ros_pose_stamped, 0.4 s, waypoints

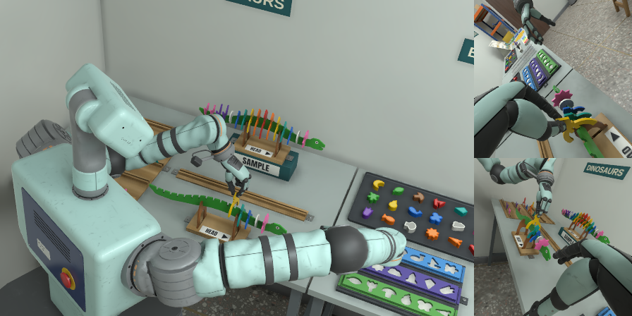R 500 -236 172, -32 32 -89, 41 89 17, 81, tips 13 -10 103, 18 89 104, 3 90 105. L 482 60 166, -1 1 -100, -44 90 2, 0, tips 13 -33 104, 14 -46 105, 6 -37 56. Base. Camera -416 -812 1354, 54 53 -65, 74 -67 7
right_pose: {position: {x: 0.4995, y: -0.2360, z: 0.1717}, orientation: {x: -0.191, y: -0.954, z: -0.128, w: 0.192}}
right_gripper: {position: 0.0806}
right_thumb: {thumb_x: 0.0126, thumb_y: -0.0104, thumb_z: 0.1033}
right_index: {index_x: 0.0178, index_y: 0.0890, index_z: 0.1043}
right_middle: {middle_x: 0.0034, middle_y: 0.0896, middle_z: 0.1053}
left_pose: {position: {x: 0.4823, y: 0.0597, z: 0.1658}, orientation: {x: 0.224, y: -0.974, z: -0.008, w: 0.001}}
left_gripper: {position: 0.0000}
left_thumb: {thumb_x: 0.0129, thumb_y: -0.0328, thumb_z: 0.1043}
left_index: {index_x: 0.0140, index_y: -0.0456, index_z: 0.1052}
left_middle: {middle_x: 0.0055, middle_y: -0.0368, middle_z: 0.0559}
base: {forward: 0.0000, left: 0.0000, turn_left: 0.000}

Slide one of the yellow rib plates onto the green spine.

right_pose: {position: {x: 0.4994, y: -0.2354, z: 0.1719}, orientation: {x: -0.191, y: -0.955, z: -0.129, w: 0.189}}
right_thumb: {thumb_x: 0.0126, thumb_y: -0.0103, thumb_z: 0.1033}
left_pose: {position: {x: 0.4833, y: 0.0595, z: 0.1620}, orientation: {x: 0.258, y: -0.966, z: 0.011, w: -0.008}}
left_thumb: {thumb_x: 0.0137, thumb_y: -0.0373, thumb_z: 0.1030}
left_index: {index_x: 0.0137, index_y: -0.0415, index_z: 0.1038}
left_middle: {middle_x: 0.0055, middle_y: -0.0367, middle_z: 0.0562}
base: {forward: 0.0004, left: 0.0002, turn_left: 0.000}
